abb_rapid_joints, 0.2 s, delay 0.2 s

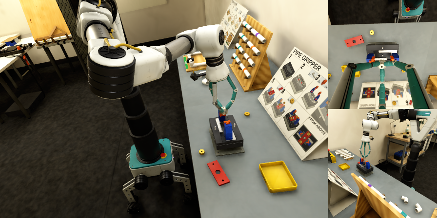R joints 58 78 -78 133 66 -78 1, 425 -344 190, 11 -1 -99, 56 83 5, 14, tips 0 -15 199, 10 6 199, -12 6 199. Torso joints 468. Base. Camera 251 -1018 740, -7 80 -59, 98 -6 -19
MoveAbsJ [57.9,78.1,-77.9,133.4,66.0,-77.7,1.3], vmax, fine, tool0;
g_MoveTo 13.8;
Set_thumb [0.0,-14.7,199.1];
Set_index [10.3,5.7,198.9];
Set_middle [-11.9,6.4,199.5];
Set_torso [467.9];
Set_base [0.0,0.0,0.0];

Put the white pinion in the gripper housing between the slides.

MoveAbsJ [51.3,74.6,-81.6,127.9,57.5,-70.9,1.8], vmax, fine, tool0;
g_MoveTo 0.0;
Set_thumb [0.0,-8.5,197.0];
Set_index [4.3,2.6,196.9];
Set_middle [-4.7,1.1,196.6];
Set_base [0.0,-0.1,0.0];
